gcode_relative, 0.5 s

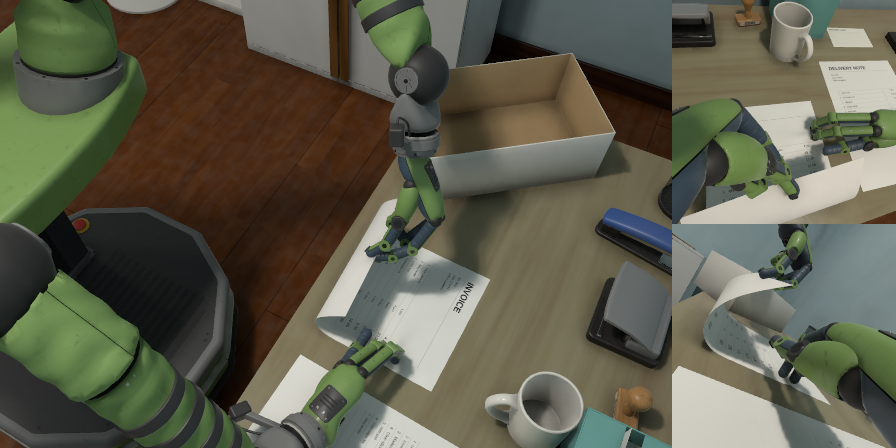R 722 -14 -18, 17 56 -81, 23 78 58, 0, tips 54 104 113, 23 93 143, 6 94 144. L 657 125 109, -38 -55 -74, -90 3 44, 0, tips 17 -42 145, 14 -54 145, 7 -34 69. Camera 865 -338 909, -28 49 -82, 88 48 -2

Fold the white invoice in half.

T1 G91 G1 X-14.1 Y-46.0 Z53.0 A-1.4 B0.3 C1.4 S0.0
T2 G91 G1 X82.1 Y-3.2 Z-30.3 A0.6 B4.0 C-0.2 S0.0
